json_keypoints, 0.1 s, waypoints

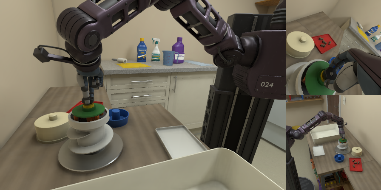R 314 -587 979, -1 0 -100, -92 -40 1, 26, tips 12 20 104, 20 59 105, 5 58 105, -8 35 47, -18 35 43. Base. Camera 680 -365 1139, -93 -16 -34, -18 98 4
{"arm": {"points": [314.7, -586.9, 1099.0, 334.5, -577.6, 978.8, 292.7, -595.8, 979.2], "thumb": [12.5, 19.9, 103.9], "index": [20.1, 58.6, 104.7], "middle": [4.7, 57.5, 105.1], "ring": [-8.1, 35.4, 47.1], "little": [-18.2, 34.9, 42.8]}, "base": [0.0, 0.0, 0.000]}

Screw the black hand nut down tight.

{"arm": {"points": [314.4, -587.5, 1099.6, 328.4, -580.1, 979.6, 299.8, -595.5, 979.7], "thumb": [12.5, 18.9, 103.9], "index": [20.2, 59.6, 104.7], "middle": [4.7, 58.5, 105.1], "ring": [-8.1, 34.4, 47.1], "little": [-17.6, 34.0, 43.7]}, "base": [-0.2, -0.1, 0.000]}
